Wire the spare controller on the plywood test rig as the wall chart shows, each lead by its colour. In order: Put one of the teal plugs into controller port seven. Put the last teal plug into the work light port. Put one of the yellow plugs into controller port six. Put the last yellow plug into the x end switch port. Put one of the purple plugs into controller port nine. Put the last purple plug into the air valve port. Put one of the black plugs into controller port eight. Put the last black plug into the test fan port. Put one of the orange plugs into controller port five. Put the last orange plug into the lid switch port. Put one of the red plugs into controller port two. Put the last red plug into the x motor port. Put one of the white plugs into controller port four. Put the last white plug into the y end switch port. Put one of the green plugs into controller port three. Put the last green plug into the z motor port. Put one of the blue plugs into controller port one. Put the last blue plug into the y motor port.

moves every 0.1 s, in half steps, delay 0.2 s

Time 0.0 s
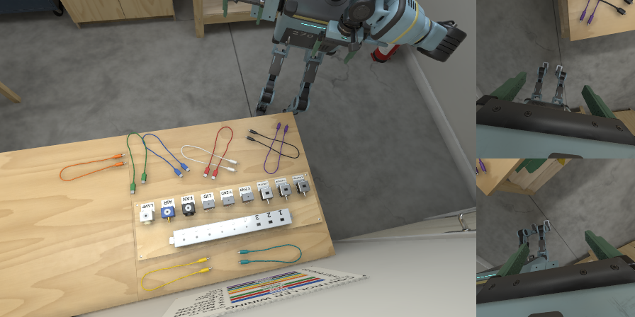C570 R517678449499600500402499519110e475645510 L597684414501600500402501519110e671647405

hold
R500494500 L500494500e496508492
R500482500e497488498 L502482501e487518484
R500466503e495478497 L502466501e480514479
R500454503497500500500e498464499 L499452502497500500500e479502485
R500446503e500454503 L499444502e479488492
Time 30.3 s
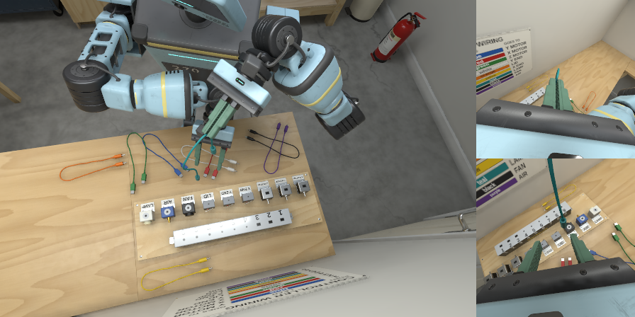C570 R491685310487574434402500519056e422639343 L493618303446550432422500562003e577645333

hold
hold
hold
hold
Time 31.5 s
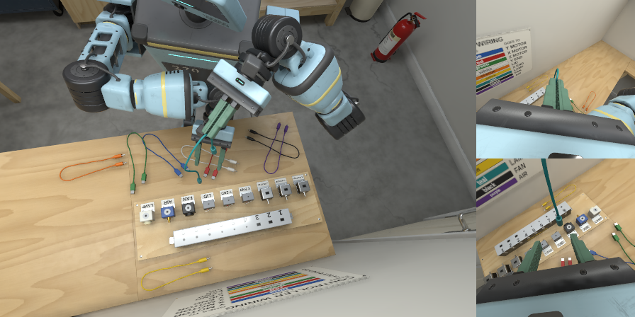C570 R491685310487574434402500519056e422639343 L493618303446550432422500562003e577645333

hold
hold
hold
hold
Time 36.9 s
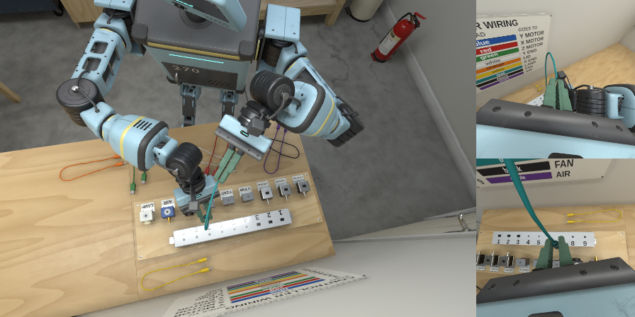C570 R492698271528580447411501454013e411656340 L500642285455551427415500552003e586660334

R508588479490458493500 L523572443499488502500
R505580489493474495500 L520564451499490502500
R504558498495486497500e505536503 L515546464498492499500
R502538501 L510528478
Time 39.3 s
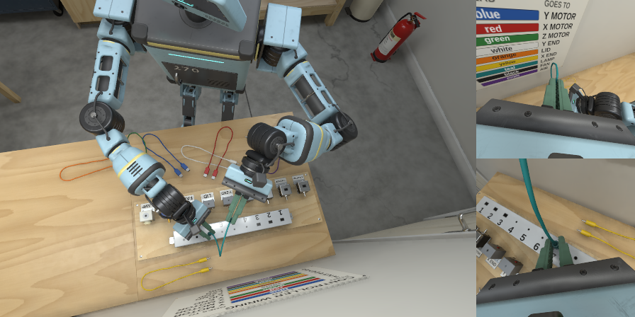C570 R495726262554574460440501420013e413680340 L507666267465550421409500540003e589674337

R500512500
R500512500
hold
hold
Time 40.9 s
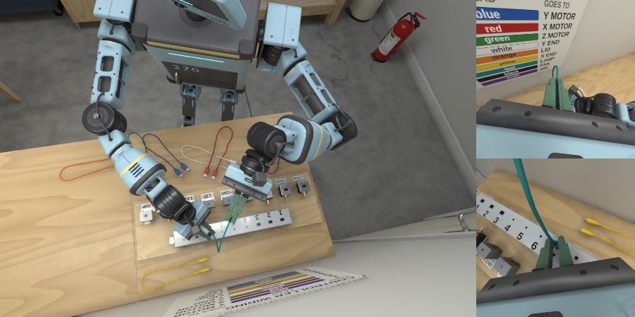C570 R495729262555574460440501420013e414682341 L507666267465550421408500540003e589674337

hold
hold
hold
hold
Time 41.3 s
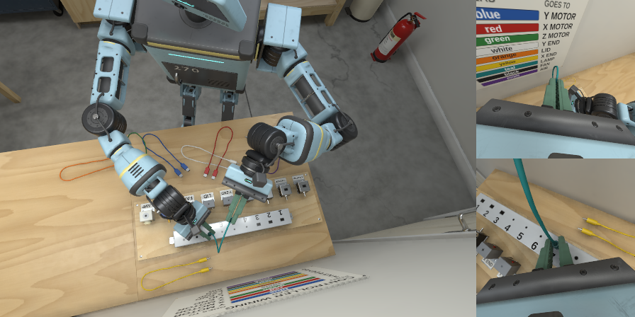C570 R495729262555574461441501420013e414682341 L507666267465550421408500540003e589674337

hold
hold
hold
hold
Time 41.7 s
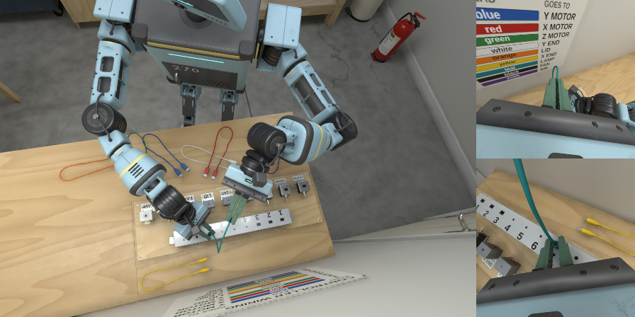C570 R495729262555574461441501420013e414682341 L507665267465550421409500540003e589674337

R498504499500500500518
hold
hold
hold
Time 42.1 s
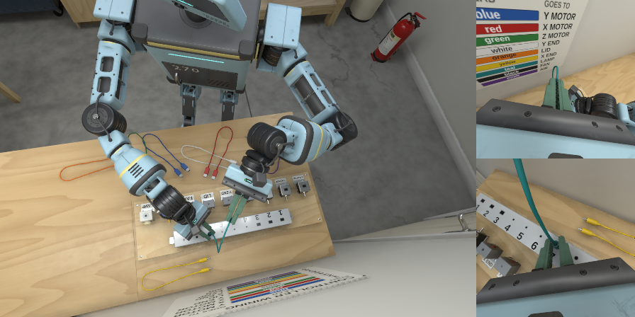C570 R495729262555574461441501419021e414682341 L507666267465550421409500540003e589674337

R498496503
R489484509
R479468517500498500511
R469446530502494501500e444466503
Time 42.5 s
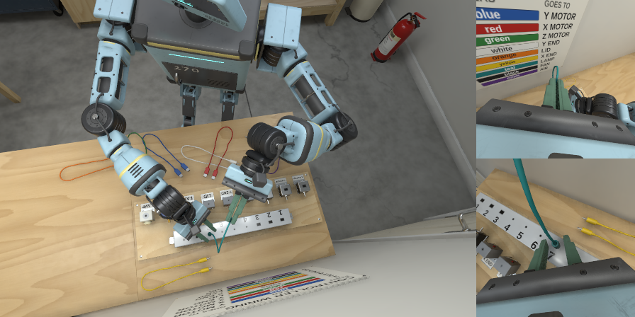C570 R494729262555574461441501420031e413682341 L507666267465550421409500540003e589674337

R467428543502486501520e438458505 L489504512
R473420549502474504500 L465510546
R481416552502466504500 L448516571e481500489
R485414556502462501500 L449516569e476500486
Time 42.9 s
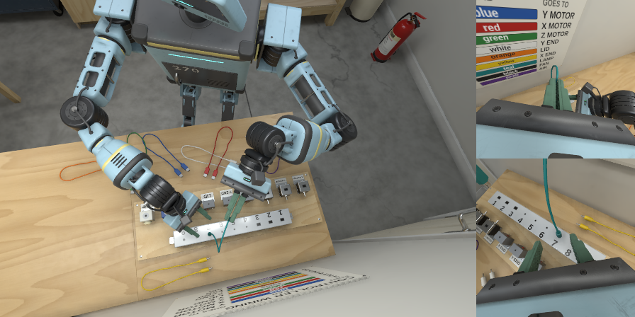C570 R488716270556575465447501415055e402676341 L505666269465550421408500540003e589674336

R489418554501464498500 L463510550e479500488
R493428549501466498500 L480506525
R495438538501468498500
R499460526501476498500 L501502498500500500500
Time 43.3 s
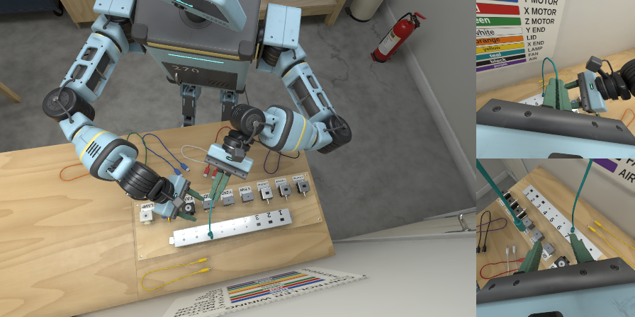C570 R485698281563575481470500405055e395669343 L496669282465550421409500540003e584675334

R500476514500486497500
hold
R499498502
hold
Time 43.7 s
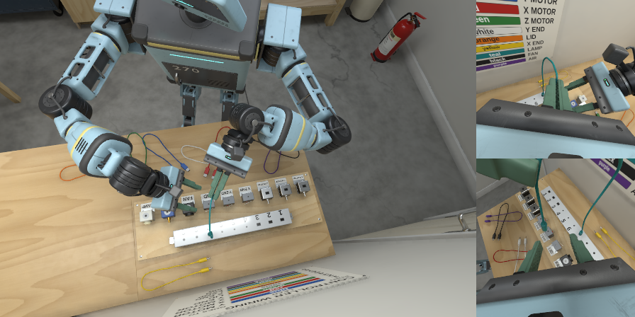C570 R484690286566574490485500401055e394667343 L496669282465550421408500540003e584675334

hold
hold
hold
hold
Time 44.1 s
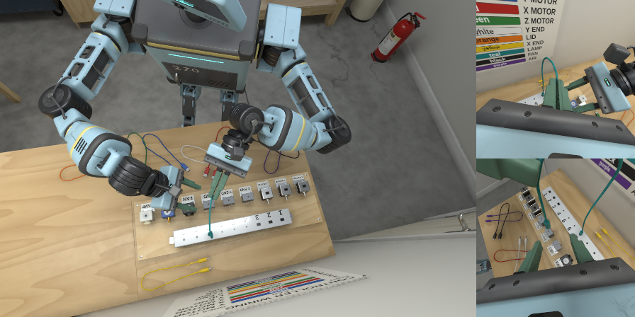C570 R484690286566574490485500401055e393667343 L496669282465550421408500540003e584675334

hold
hold
hold
R509502501502500497494
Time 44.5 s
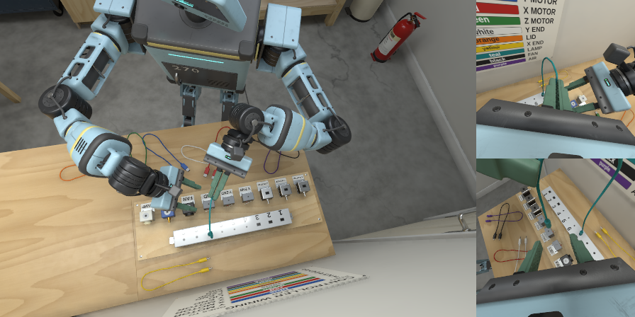C570 R484690286566574490485500401055e393667343 L496669282465550421408500540003e584675334

R521506505507500490486
R537510506509500484500 L500500500
R550514506509502484500e521522495
R550512501508502486500e527516492
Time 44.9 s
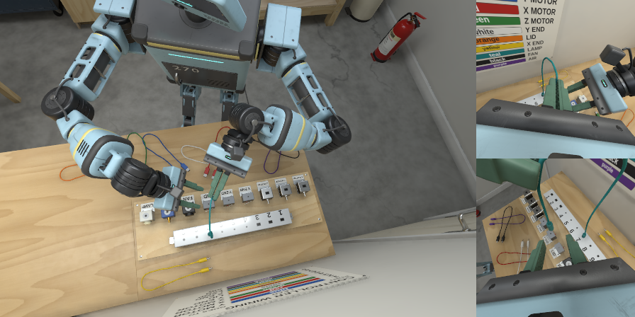C570 R487691287570571492485504401041e394668343 L496669282465550421408500540003e584675334

R544512499507500490500
R530508499
R518504498
hold
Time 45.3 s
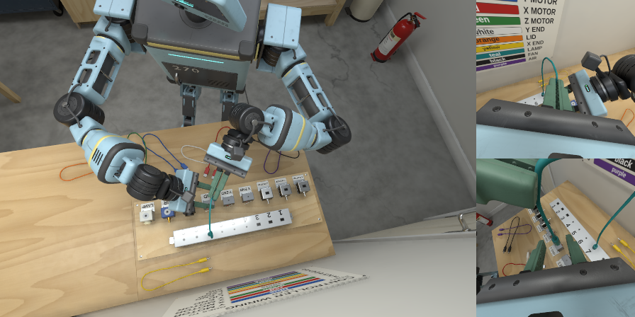C570 R497694287576565496485511402041e400672342 L496669282465550421408500540003e584675334

hold
R500500500500500500460
hold
hold
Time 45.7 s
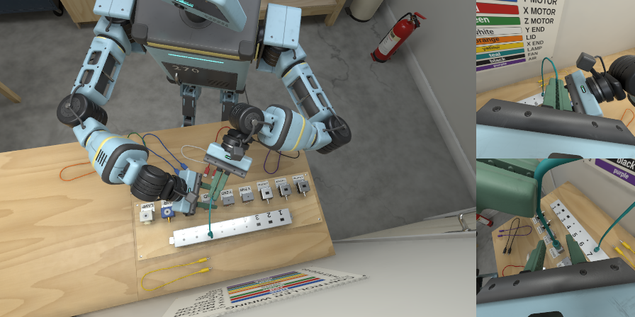C570 R499694287576565496485511402041e402673341 L496669282465550421408500540003e584675334

hold
hold
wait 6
L500500500500500500521
R496502499500502500500 L500498503
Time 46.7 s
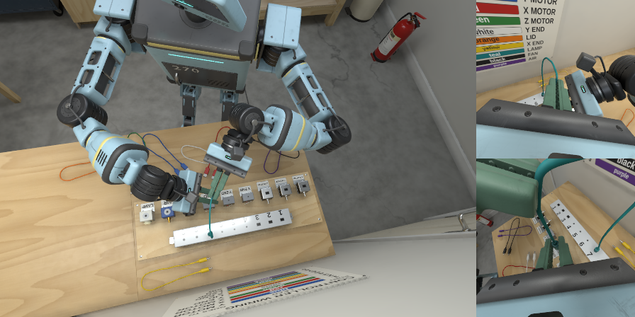C570 R499694287576565496485511402012e402673341 L496669282465550421408500540003e584675334

R481502496500508503500 L505492513503500500500
R460502494501516506500 L515488528507500497500
R428502488499524509500 L541498536513502492500
R401506485499532512500e420478527 L565516536521502488500
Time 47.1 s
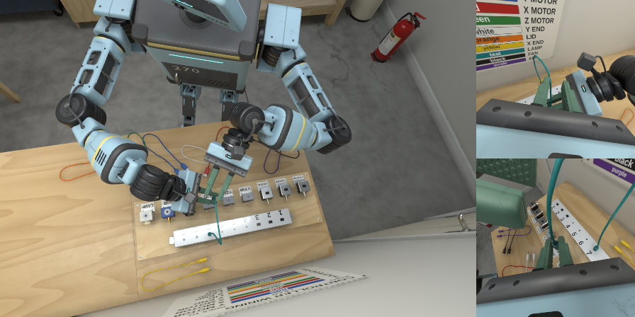C570 R497694287575566494483511402012e401673342 L496668283465551421408500540024e584674334

R392510483499536512500e415478534 L578540525526502487500
R389516484499538509500e419484539 L584560512529504486500
R391524482497538508500 L585572508532504486500
R392528483494538505500 L579572509532504486500
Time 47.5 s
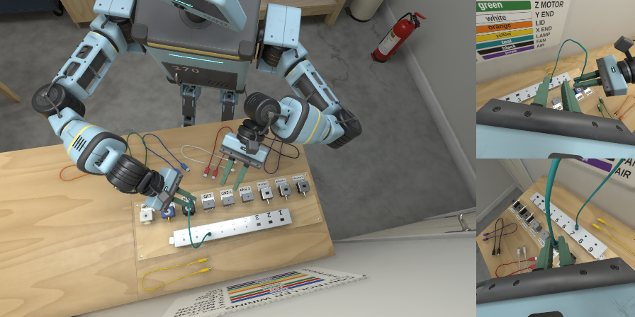C570 R478695284567571477460508409012e385669347 L508671290468563429409501541024e593673339

R398542485493538503500 L566572510529504486500
R403552486493538500500 L552566509525502488500
R414566486493534500500e454522541 L531550507519502491500
R429576490494528498500e466528535 L514532505512502494500
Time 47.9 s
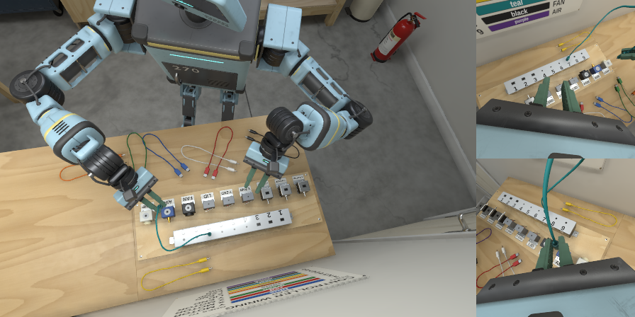C570 R455702280554572457435503424012e369669356 L525687293474580447410500545024e604675348

R451580493494520498500e480536525 L504516501
R471578497496510499500e491538516
R488556499498504499500e498526506
R496536499500502500500
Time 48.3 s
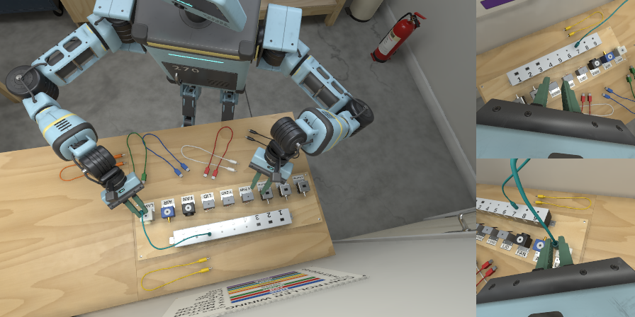C570 R440718278545569443421501439012e362676364 L529695294477586455411500546024e606677351

R500516500
R500504500
hold
hold
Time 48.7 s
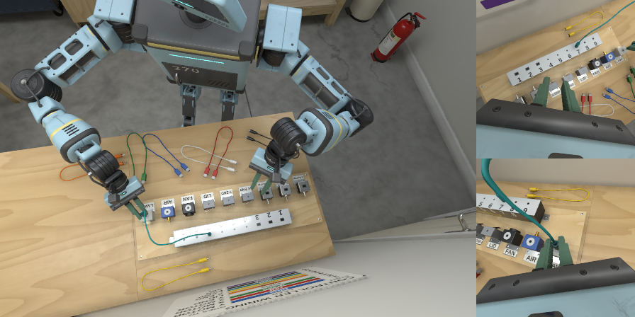C570 R438726277544568441419500441012e362680365 L529694294477586455411500546024e606677350

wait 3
R501504498
R503508500501500498500
R503510500
R501510498
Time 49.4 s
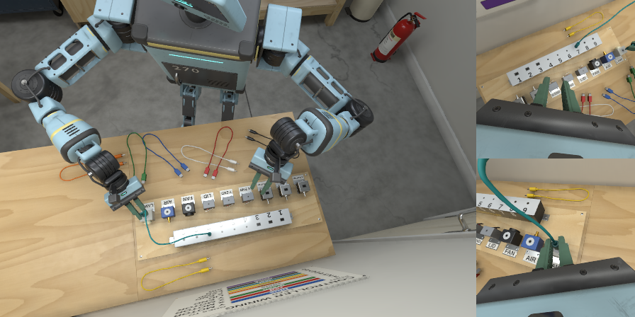C570 R438727277544568442420500441012e362680365 L529694294477586455411500546024e606677350

R500510500
R499510502
R499510502
R500512500
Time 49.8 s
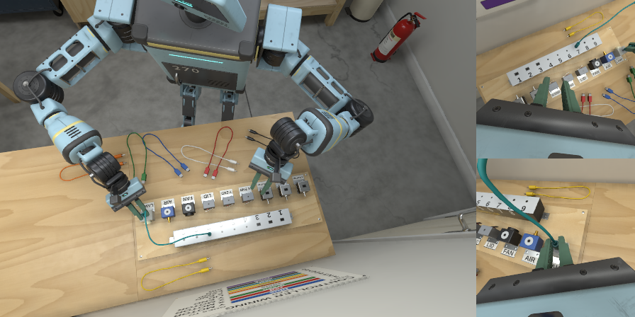C570 R438729277544568442420501441012e362681365 L529694294477586455411500546024e606677350

hold
hold
R500512500
R498516499503500502500
R498520499
